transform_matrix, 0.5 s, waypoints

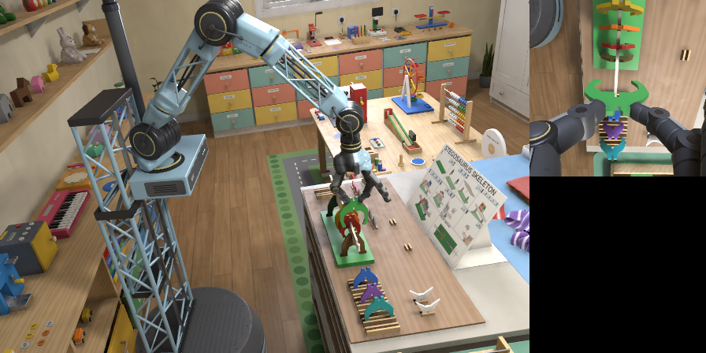R 723 -156 290, 2 0 -100, 99 14 2, 23, tips 0 -25 175, 30 105 172, 0 22 178, -30 100 174. Camera 612 -1371 1071, -12 87 -48, 99 7 -12
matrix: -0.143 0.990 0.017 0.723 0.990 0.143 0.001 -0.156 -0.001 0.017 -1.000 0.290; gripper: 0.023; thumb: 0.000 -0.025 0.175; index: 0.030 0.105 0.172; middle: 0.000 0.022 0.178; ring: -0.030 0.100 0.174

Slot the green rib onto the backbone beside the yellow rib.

matrix: -0.141 0.990 0.022 0.703 0.990 0.141 0.006 -0.019 0.003 0.023 -1.000 0.289; gripper: 0.009; thumb: 0.000 -0.011 0.171; index: 0.030 0.109 0.169; middle: 0.000 0.001 0.170; ring: -0.030 0.100 0.175
